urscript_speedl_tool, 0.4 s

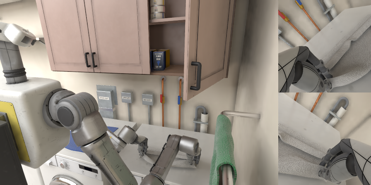R 258 704 802, 4 100 5, 52 -6 85, 2, tips 18 50 133, 25 69 135, 6 67 134, -11 64 131. L -13 701 903, 3 100 6, -54 6 -84, 2, tips 17 -40 135, 27 -56 136, 7 -60 135, -11 -52 132. Camera 754, -2 32 95, 100 5 0

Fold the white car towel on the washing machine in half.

speedl(in_tool([-0.005, 0.068, -0.152, -0.01, 0.01, -0.11]), a=5) # right
rq_move(255) # right
set_thumb([0.000, 0.000, -0.002]) # right
set_index([0.000, 0.000, 0.000]) # right
set_middle([0.000, -0.002, -0.001]) # right
set_ring([0.000, 0.000, 0.000]) # right
speedl(in_tool([-0.021, -0.082, -0.149, 0.01, 0.02, 0.11]), a=5) # left
rq_move(255) # left
set_thumb([0.000, 0.000, 0.000]) # left
set_index([0.000, 0.000, 0.000]) # left
set_middle([0.000, 0.000, 0.000]) # left
set_ring([0.000, 0.000, 0.000]) # left
